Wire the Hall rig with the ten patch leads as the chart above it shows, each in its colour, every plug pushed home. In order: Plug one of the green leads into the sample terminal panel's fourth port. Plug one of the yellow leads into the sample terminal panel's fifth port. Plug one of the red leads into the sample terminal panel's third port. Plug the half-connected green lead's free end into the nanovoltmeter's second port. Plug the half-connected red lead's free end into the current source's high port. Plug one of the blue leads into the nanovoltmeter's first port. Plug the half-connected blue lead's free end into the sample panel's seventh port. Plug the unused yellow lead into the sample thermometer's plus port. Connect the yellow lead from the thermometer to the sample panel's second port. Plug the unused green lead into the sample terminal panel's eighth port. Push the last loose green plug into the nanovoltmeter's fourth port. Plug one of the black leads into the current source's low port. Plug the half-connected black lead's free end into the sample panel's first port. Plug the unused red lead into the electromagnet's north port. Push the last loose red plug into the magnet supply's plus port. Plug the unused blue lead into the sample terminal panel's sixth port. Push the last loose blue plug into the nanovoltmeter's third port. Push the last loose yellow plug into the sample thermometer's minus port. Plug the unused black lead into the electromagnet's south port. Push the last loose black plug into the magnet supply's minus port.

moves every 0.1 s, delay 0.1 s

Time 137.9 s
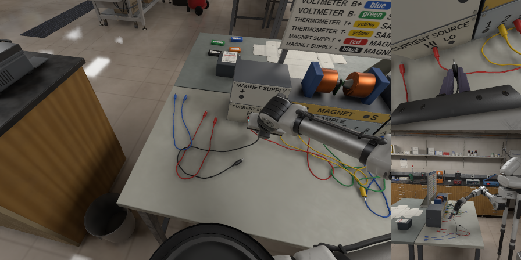C548 R559636372513586549596501473012e588558266 E512549

R506510516
R502505508
R500502503500500500500
hold
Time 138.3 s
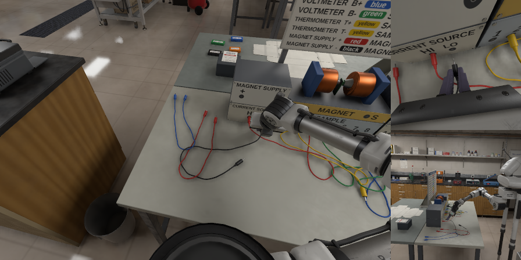C548 R561639378512586550598500478012e588561269 E512549

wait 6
R503499505500499500500
R506498510
R505499512
R503500511
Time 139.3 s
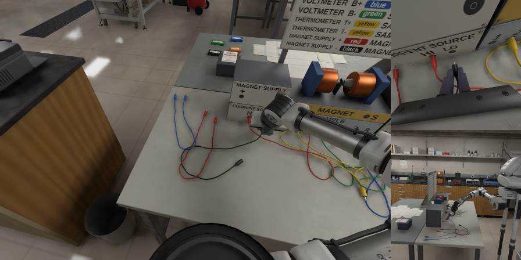C548 R562639379511586550598500479012e588562270 E512549

R502500509
R502500509
R502500509
R502500510e497499510
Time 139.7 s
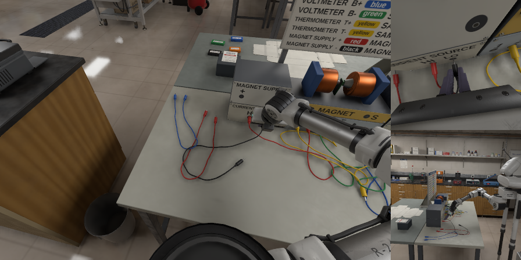C548 R563639383511586550598500479012e588563273 E512549

R503500512500500500500
R503500513
R503500513
R503500509
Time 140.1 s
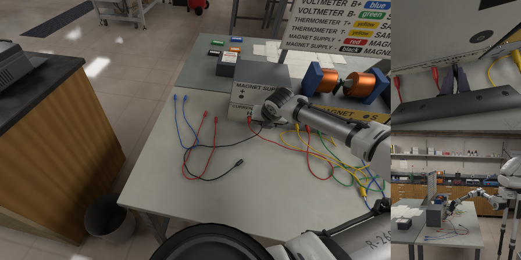C548 R564639387510587548598500479012e587563277 E512549

R502500504
R501500500
R500499499
R500499499501500500510
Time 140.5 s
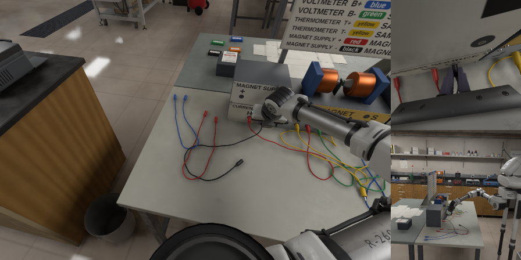C548 R564639387510587548598500479012e587563276 E512549

hold
hold
hold
hold
hold
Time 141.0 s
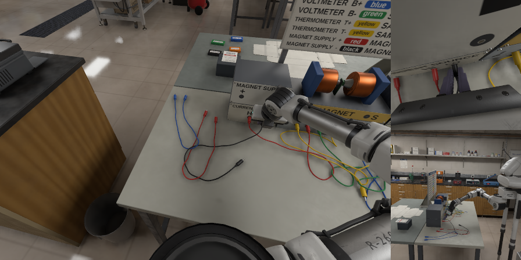C548 R564639386510587549598500479012e587563276 E512549

hold
hold
hold
hold
R497489492
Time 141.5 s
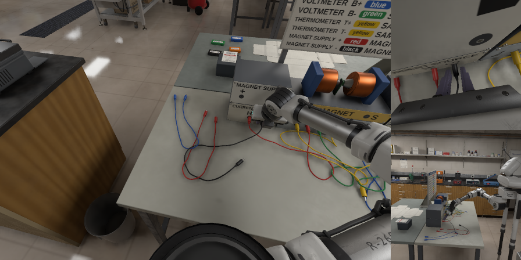C548 R564639386510586549598500479022e587563276 E512549

R493478483500501500500e501482484
R485476471500506500500e500476481
R477484463500512500500e499479484
R473492461500517500500e499485489
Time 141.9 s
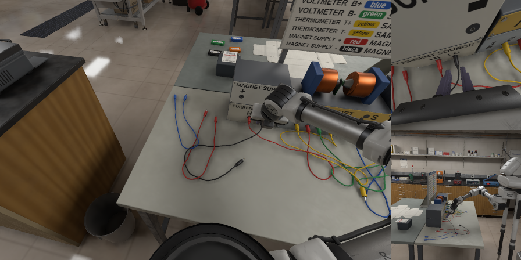C548 R560632378513586549597500474022e587558271 E512549

R474496463500518500500e498489495
R473499462500519500500e497492501
R471501460500519500500e497494505
R470502460500520500500e497495510
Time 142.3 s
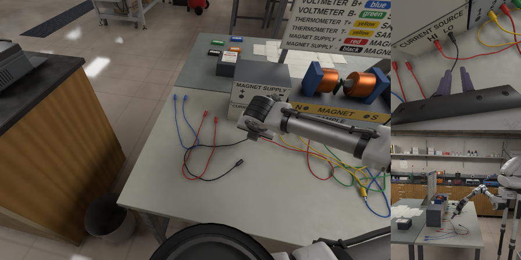C548 R549630362525586544587500451022e587552268 E512549

R471504462500519500500e496498516
R473507464500518500500e497501518
R475509466499515500500e496503520
R481509473499512500500
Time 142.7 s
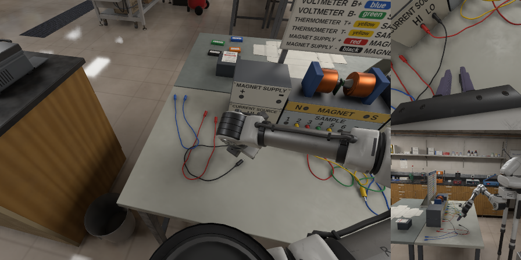C548 R538632347535586537572500430022e585552273 E512549

R487508482499508500500
R493505491
hold
R499500499500500501500
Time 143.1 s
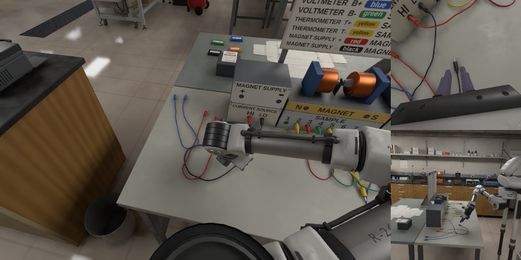C548 R533635340539586532565500424022e584553279 E512549

R500500500
hold
hold
hold
R503511504500501499500
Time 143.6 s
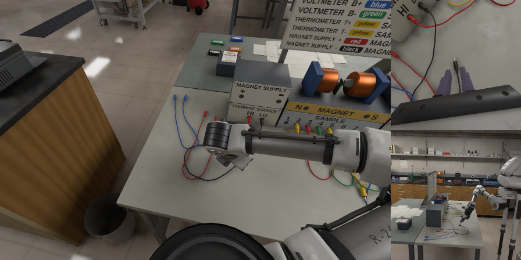C548 R533635340538587532565500424022e584554278 E512549

R506522507
R507527508e502515508
R507523506e502512504
R504516503e501508503
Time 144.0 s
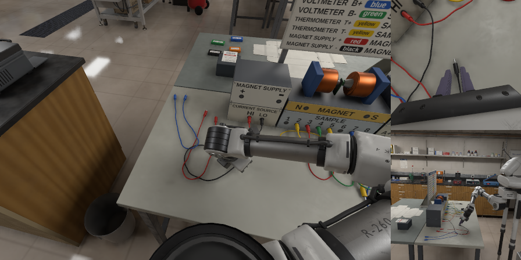C548 R535642342539587532564500423022e585558281 E512549

R502511501
R500506501
hold
hold
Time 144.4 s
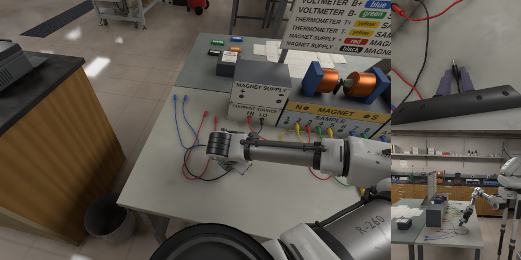C548 R536647343539586532564500423022e585561282 E512549

R500500500500500500478
hold
hold
hold
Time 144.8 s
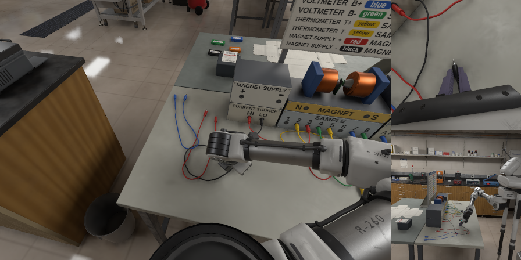C548 R536647343539586532564500423012e585561282 E512549

hold
hold
R499486499500496500500
R500472500500491500500
R512463505500487500500e503469465
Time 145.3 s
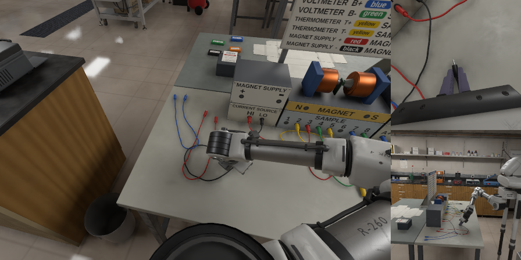C548 R536643343538586533567500425011e585560281 E512549

R526465512500485500500e507479452
R538469519500484500500e509495447
R544476522500485500500
R547484523501485500500
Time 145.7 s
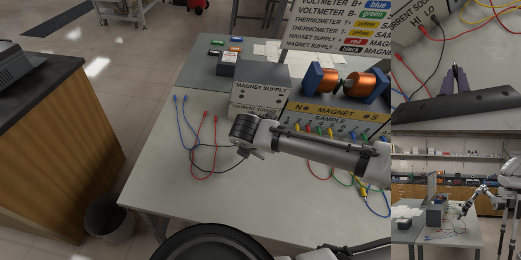C548 R547630349530587540581500441011e587552264 E512549

R548492523501484499500
R549502523501483499500e502507480
R548511523500484499500e503511489
R546518522500485500500e504516495
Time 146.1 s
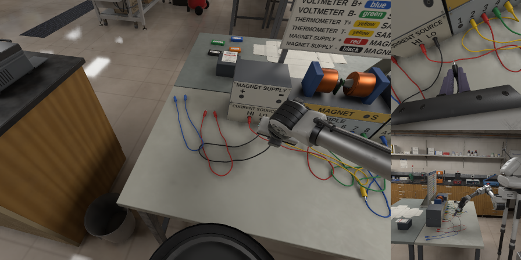C548 R566628358521586547592500460011e589554251 E512549

R542522522500486500500e504519502
R534521524501489500500
R525519525500492499500
R514515521
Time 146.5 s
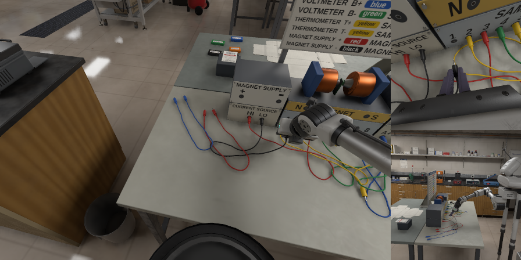C548 R582636368512586550597501476011e590561252 E512549

R507510516
R502505509
hold
hold
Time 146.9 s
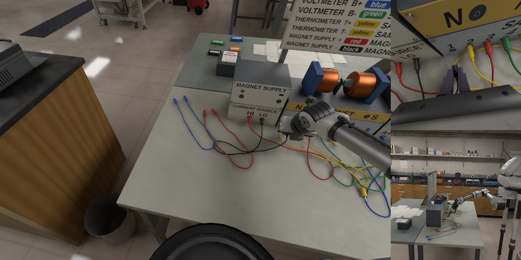C548 R585639373512586550598500478011e591565258 E512549

hold
hold
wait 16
R503499505501499500500
R505498509
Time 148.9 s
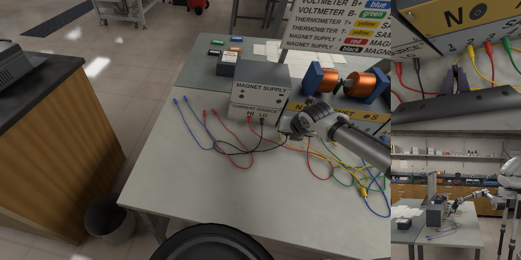C548 R585639373512586550598500478011e591565258 E512549

R505498511e499499509
R504499510
R503500510
R502500509
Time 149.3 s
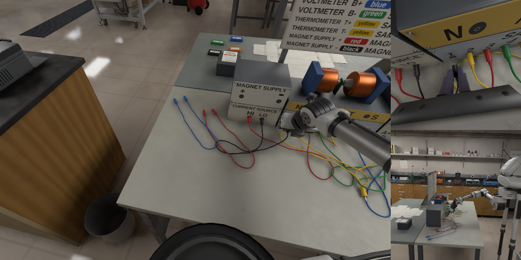C548 R587639377511585551598500479011e591565261 E512549

R502500509
R502500509
R503500512
R503500514
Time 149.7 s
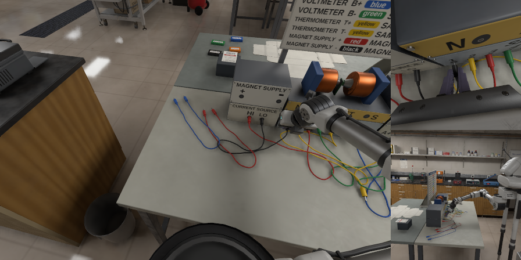C548 R587639381511586550598500479011e590566264 E512549

R503499513
hold
R501499503
R500499499
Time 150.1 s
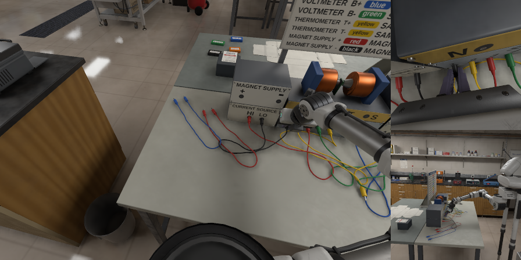C548 R587639382511587549598500479011e590567267 E512549

R500500498e501498494
R500500498501500500511e500497498
R500499499
hold
